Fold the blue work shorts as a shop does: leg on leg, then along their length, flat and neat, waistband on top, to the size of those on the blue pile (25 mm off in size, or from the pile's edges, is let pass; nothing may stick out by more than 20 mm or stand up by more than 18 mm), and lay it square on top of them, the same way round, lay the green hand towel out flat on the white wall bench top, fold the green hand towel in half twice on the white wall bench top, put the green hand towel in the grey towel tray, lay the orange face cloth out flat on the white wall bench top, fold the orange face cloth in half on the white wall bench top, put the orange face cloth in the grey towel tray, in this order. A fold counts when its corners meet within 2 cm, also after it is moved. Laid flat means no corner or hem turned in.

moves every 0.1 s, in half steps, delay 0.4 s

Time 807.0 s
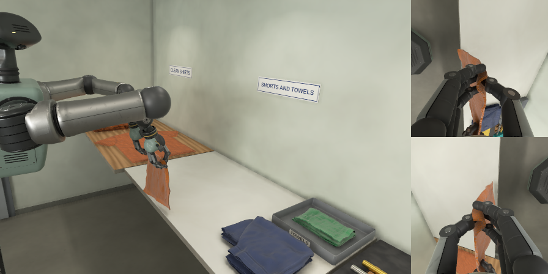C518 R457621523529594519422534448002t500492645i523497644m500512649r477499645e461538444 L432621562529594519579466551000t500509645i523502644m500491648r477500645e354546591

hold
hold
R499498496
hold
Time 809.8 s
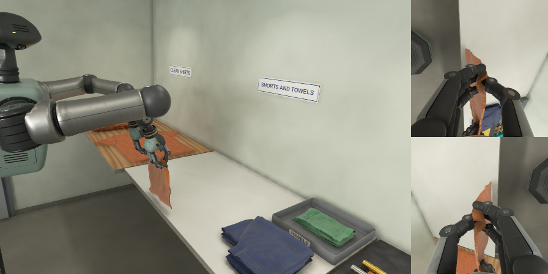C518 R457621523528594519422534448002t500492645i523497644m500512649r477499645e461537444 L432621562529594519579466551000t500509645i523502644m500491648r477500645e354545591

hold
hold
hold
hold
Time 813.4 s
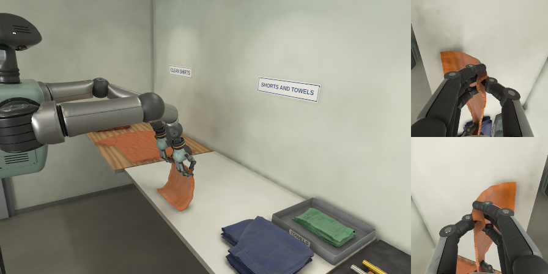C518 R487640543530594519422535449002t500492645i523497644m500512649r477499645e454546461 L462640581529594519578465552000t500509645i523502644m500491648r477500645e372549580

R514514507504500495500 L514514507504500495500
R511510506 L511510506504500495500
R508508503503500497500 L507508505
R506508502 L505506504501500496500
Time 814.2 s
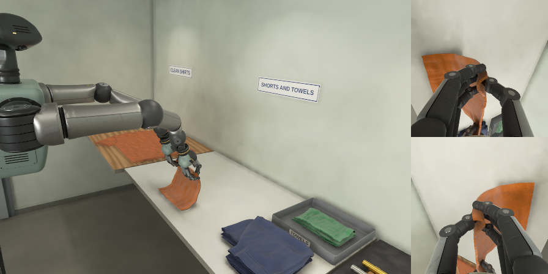C518 R494647547536591523424542450002t500492645i523497644m500512649r477499645e453552463 L469647586536591523576457550000t500509645i523502644m500491648r477500645e374554578

hold
L499498497
hold
hold
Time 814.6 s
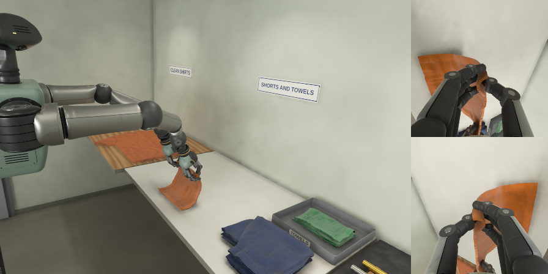C518 R495648548536590523425543450002t500492645i523497644m500512649r477499645e452553464 L470647586536590523576457550000t500509645i523502644m500491648r477500645e374554578

hold
R501500498501500498500 L498498499501500498500
R503500499 L501500498
R504504499503500499500 L503506499503500499500
R507508498503500499500 L506510500503500499500
R511512500503500497500 L508512501503500497500
R510514502504500495500 L507514498504500495500
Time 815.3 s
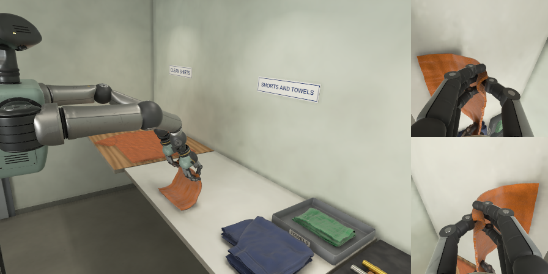C518 R495648548537590523425544450002t500492645i523497644m500512649r477499645e452553464 L470648586537590523575457550000t500509645i523502644m500491648r477500645e374555578

R509516499504500495500 L505518498504500495500
R509516499504500495500 L503520497504500495500
R508520496504500495500 L501520496505500493500
R502522494505500493500 L498522493505500493500
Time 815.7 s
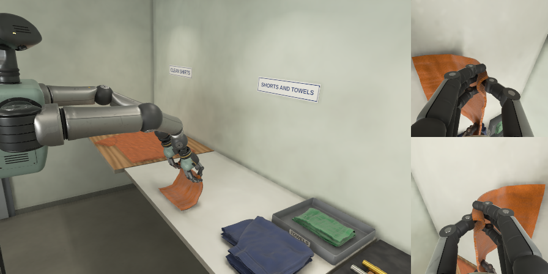C518 R497650549538589525426546451002t500492645i523497644m500512649r477499645e452555464 L472650587538589525574454549000t500509645i523502644m500491648r477500645e375556577

R495522490505500493500 L493520489505500493500
R490520486505500493500 L486518486505500493500
R485520484505500493500 L481518482505500493500
R482518485505500493500 L479520482504500495500
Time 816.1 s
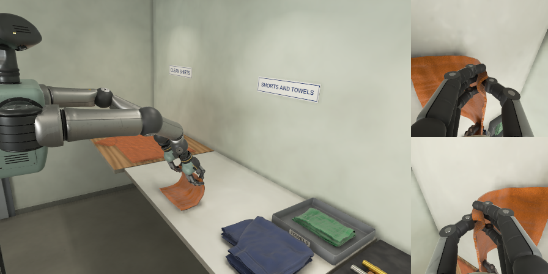C518 R499655549541587527427550452002t500492645i523497644m500512649r477499645e452558464 L473655586542586528572450547000t500509645i523502644m500491648r477500645e375559577

R483518483504500495500 L478518484504500495500
R482520485504500495500 L478518484504500495500
R481520482504500495500 L478518484502500494500
R481518482504500495500 L476518483502500494500
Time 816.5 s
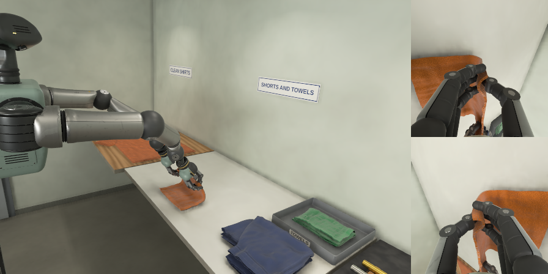C518 R497660546547583530430556454002t500492645i523497644m500512649r477499645e455561460 L470660583546583531570445545000t500509645i523502644m500491648r477500645e372563579

R479518482 L476518483
R477518481501500496500 L476518485503500497500
R478518484502500494500 L476518485503500497500
R478518484 L476518483501500496500
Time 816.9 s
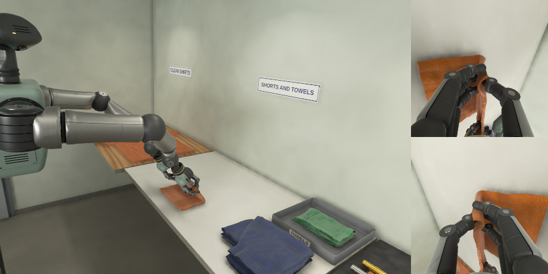C518 R493664543549581533432559456002t500492645i523497644m500511649r477499645e456563457 L465665580549581532567441544000t500509645i523502644m500491648r477500645e369566581

R478518484503500499500 L476518485501500496500e496508501
R478518484503500499500 L476518485
R480516484501500498500 L479514486503500499500
R483512488501500498500 L481514487
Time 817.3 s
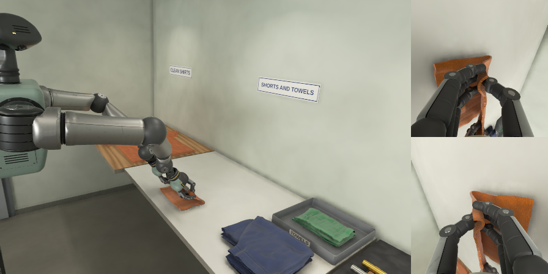C518 R488669540552579533434562457002t500492646i523497644m500511649r477499645e457565455 L460669577551579534566439543000t500509645i523502644m500491648r477500645e367568583

R486508491 L484510490501500498500
R488508491501500498500 L488508493
R492504493 L493502495
R494502494 L495500496
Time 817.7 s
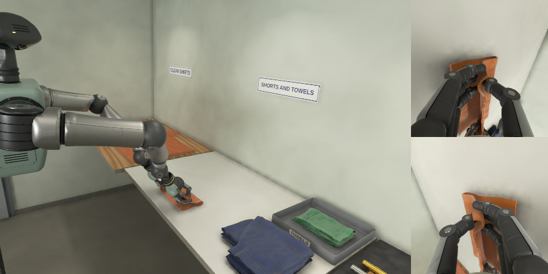C518 R484673537552578534435563457002t500492646i523497644m500511649r477499645e457567454 L456673574552578535565437542000t500509645i523502644m500491648r477500645e366569583

R498500495 L497500497
hold
hold
hold
